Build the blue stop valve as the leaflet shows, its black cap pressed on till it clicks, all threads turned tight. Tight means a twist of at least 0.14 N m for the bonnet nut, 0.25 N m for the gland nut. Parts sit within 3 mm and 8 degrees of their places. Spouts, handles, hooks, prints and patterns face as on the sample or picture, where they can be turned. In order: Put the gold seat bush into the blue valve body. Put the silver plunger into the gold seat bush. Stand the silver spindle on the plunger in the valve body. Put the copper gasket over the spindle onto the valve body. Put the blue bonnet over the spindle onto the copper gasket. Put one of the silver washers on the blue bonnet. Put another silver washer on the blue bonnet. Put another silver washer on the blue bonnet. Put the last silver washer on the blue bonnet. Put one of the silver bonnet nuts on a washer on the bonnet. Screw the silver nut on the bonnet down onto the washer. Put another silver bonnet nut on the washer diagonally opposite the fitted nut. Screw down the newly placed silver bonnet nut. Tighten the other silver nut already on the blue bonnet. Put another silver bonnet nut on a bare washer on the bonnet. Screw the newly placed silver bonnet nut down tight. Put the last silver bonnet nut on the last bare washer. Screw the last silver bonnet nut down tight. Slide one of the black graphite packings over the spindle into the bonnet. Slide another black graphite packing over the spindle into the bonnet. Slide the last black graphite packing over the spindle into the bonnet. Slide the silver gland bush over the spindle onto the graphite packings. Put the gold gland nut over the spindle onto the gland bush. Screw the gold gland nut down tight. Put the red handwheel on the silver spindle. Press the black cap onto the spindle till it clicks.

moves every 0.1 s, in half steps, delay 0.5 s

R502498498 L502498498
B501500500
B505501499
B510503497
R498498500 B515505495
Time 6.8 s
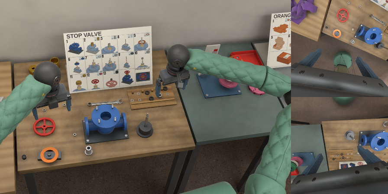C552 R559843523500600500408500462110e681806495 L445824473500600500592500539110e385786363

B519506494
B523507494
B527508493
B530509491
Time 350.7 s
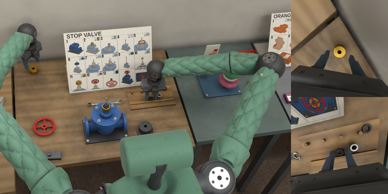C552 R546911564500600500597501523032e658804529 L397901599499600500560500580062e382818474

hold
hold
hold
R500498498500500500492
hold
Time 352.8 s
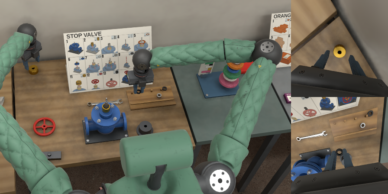C552 R525874545500600500597500522021e645783529 L397901599500600500560500580062e382818474

R432416438
R442432445
R452448454
R465474466
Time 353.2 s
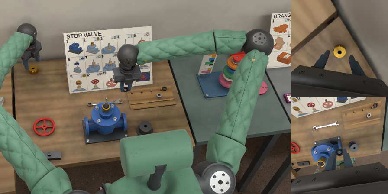C552 R509854531500600500597500522021e632770527 L397901599500600500560500580062e382818474

R477498477
R490514487
R497518494
R502512498
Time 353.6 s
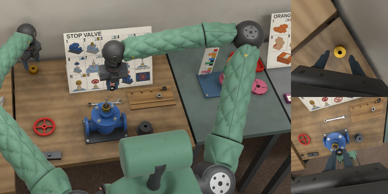C552 R495839518500600500597500522021e620760525 L397901599500600500560500580062e382818474

hold
hold
R504496498
hold
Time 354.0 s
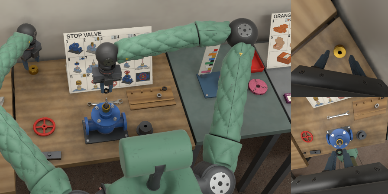C552 R492841516500600500597500522021e615760526 L397901599500600500560500580062e382818475

R506498499
R506498499
hold
R504496498
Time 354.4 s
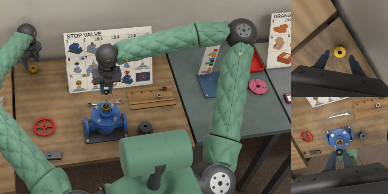C552 R492842516500600500597500522021e615760526 L397901599500600500560500580062e382818474

R504496498
hold
hold
hold
hold
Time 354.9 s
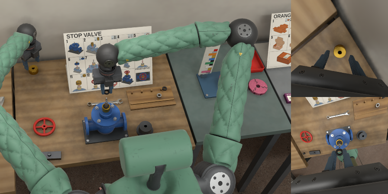C552 R493842516500600500597500522021e616760526 L397901599500600500560500580062e382818474

hold
R502512498
R502526498
R504536498
R504536499e488520516
R502536500
R502532498
R502530498
R504530498
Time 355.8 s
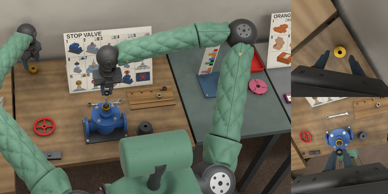C552 R493846516500600500597500523021e615762528 L397901599500600500560500580062e382818474

R504532498
R504536498
R502534500
R502530500
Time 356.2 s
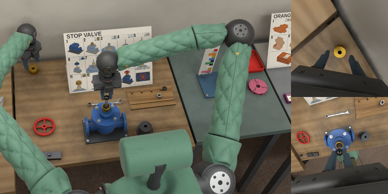C552 R493853516500600500597500522021e614765529 L397901599500600500560500580062e382818474

R502522500
R502516498
R504514498
R504514498
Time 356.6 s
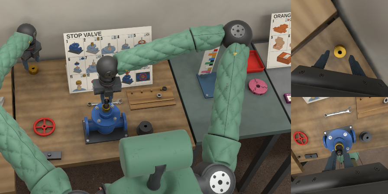C552 R493860516500600500597500523021e612767531 L397901599500600500560500580062e382818475

R504514499e491512507
R502516500
hold
hold
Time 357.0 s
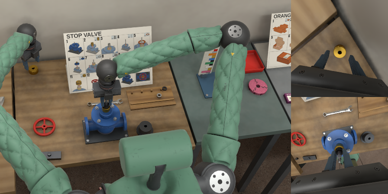C552 R493864516500600500597500523021e611769532 L397901599500600500560500580062e382818475

hold
hold
hold
hold
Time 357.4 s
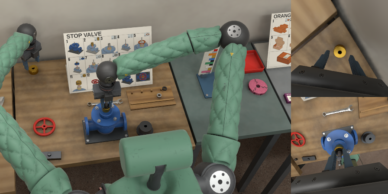C552 R493866516500600500597500522021e611769532 L397901599500600500560500580062e382818475

hold
R504502499500500500511
R504498499
hold
hold
R502498498
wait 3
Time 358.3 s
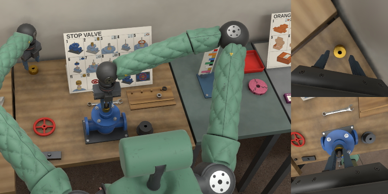C552 R493866516500600500597500523032e611769532 L397901599500600500560500580062e382818475

R502478498
R502456498
R502436498
R504430499
R513432506500506500500
R522448515500512500500
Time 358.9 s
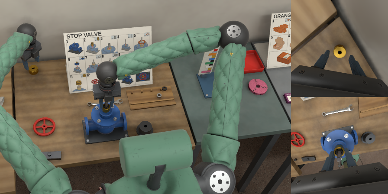C552 R493866516500600500597500523032e611769532 L397901599500600500560500580062e382818474

R538476529500516500500e535500491
R550500542500520500500
R566522556500522500500
R577534567500522500500
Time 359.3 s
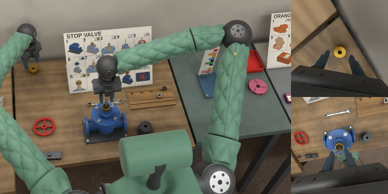C552 R493852517500600500598500521032e615764529 L397901599500600500560500580062e382818474

R588544575500524500500
R593548577502526500500e572546499
R597552582502528500500e572546495
R595550581502530500500e566544494
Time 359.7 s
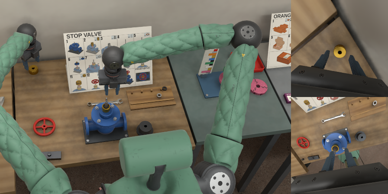C552 R501850524500600500600500510032e625765527 L397901599500600500560500580062e382818475

R595550581500532500500e562550496
R595552582500532500500e558550495
R593552581502530500500e548550496
R591552581502528500500e546554496
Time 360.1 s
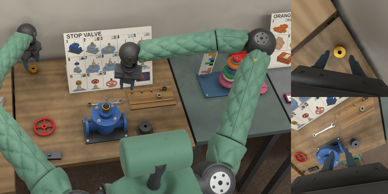C552 R519860540500600500600500492032e642773525 L397901599500600500560500580062e382818474

R589552577502528500500e549576502
R584556572500526500500e539576505
R575560563500526498500
R561562553502524498500
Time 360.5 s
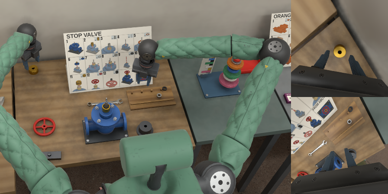C552 R538871557500600499595500470032e657782522 L397901599499600500560500580062e382818474

R543564537502518500500e502550514
R527562525502510500500e504562516
R516556512e496556519
R504540503
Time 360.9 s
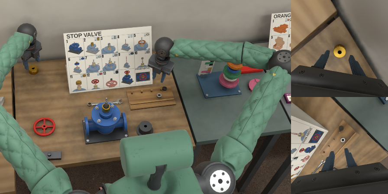C552 R558885575500600499587500450032e668795520 L398901599499600500560500580062e382818474

R500520498
hold
hold
hold
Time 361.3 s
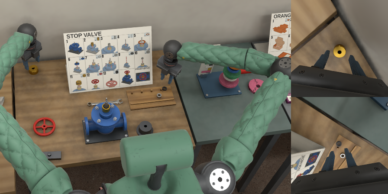C552 R564897581500600500582500443032e671805521 L397901599499600500560500580062e382818474

hold
hold
R498498498
R494498499
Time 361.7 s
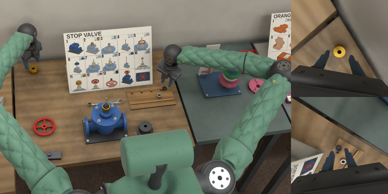C552 R565901581500600500582500443032e671806522 L398901599499600500560500580062e382818474

hold
hold
hold
hold
hold
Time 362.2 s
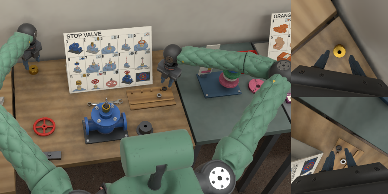C552 R564901581500600500582500443032e670806522 L398901599499600500560500580062e382818474

hold
R498508496
R498520496
R498530496
R498532498
R498528498
R498520496
R498508496
